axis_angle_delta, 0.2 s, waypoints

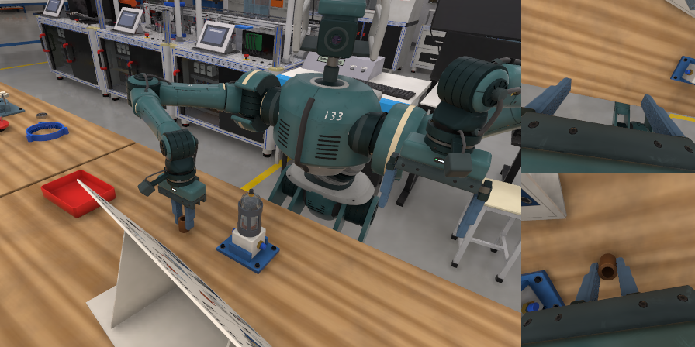R 416 -161 26, 1 1 -100, 1 -100 -1, 26. L 347 318 244, 0 0 -100, 0 -100 0, 110. Base. Camera 852 328 560, -72 -46 -52, -56 82 6

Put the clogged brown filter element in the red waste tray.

right position: 0.1 -0.1 1.5; rotation: 0.02 0.01 -1.00 0.3; gripper: 0.0
base: 0.0 0.0 0.0
